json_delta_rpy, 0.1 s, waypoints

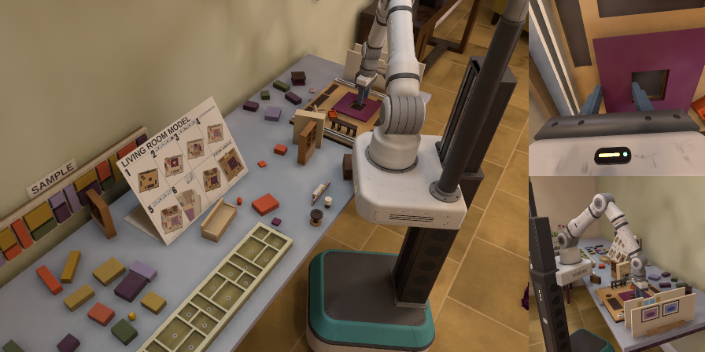R 86 -547 19, 0 1 -100, 50 87 1, 50. Base. Camera 382 1147 1102, 5 -73 -68, -100 -8 1

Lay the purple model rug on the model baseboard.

{"arm": {"position": {"x": 0.4, "y": 0.0, "z": -5.6}, "rotation": {"roll": 0.2, "pitch": 0.3, "yaw": 0.8}, "grip": 0.43}}
